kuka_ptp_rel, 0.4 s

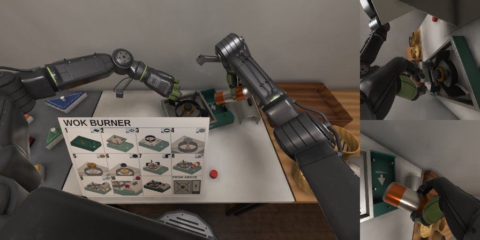R joints 69 -1 -54 56 17 -103 40, 613 -72 168, -24 -33 -92, 96 -21 -17, 49, tips 14 14 124, 24 78 125, 6 78 125, -10 43 56, -22 42 51. L joints 77 54 -88 88 135 -47 -127, 547 166 167, 61 -37 -71, 50 86 -2, 16, tips 15 -31 124, 23 -63 125, 6 -62 125, -10 -41 66, -21 -39 60. Torso joints 472. Base. Head 15 53. Camera 97 22 612, 58 16 -80, 26 -97 0

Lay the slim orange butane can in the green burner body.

R: PTP_REL {A1 5.21, A2 -2.34, A3 -5.70, A4 -10.90, A5 11.38, A6 5.97, A7 16.04}
R: GRIP(34.9)
L: PTP_REL {A1 0.03, A2 0.02, A3 -0.01, A4 0.06, A5 -0.02, A6 0.01, A7 0.05}
L: GRIP(16.1)
